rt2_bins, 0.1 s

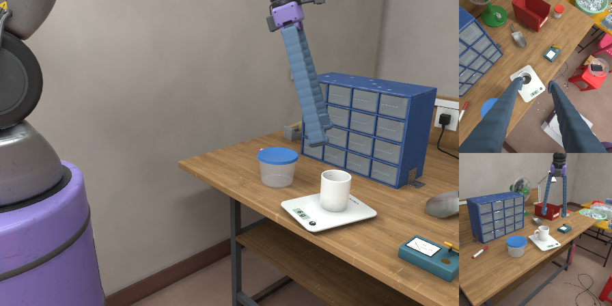R 713 -88 261, 16 -27 -95, -84 -54 0, 100. Camera -43 -673 569, 58 73 -37, 78 -63 -2

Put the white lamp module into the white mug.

1 128 128 128 128 128 128 121
